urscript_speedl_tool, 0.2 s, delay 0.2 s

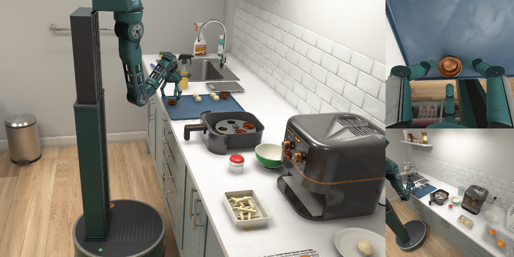R -73 823 2079, 0 100 0, -32 0 -95, 62, tips 0 -39 152, 34 20 153, -35 20 153. Base. Camera 878, 2 44 90, 100 -5 0

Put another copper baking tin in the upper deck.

speedl(in_tool([-0.001, 0.002, 0.046, 0.00, 0.00, 0.00]), a=5)
rq_move(149)
set_thumb([0.000, 0.000, 0.000])
set_index([0.000, 0.000, 0.000])
set_middle([0.000, 0.000, 0.000])
set_base([0.000, 0.000, 0.00])
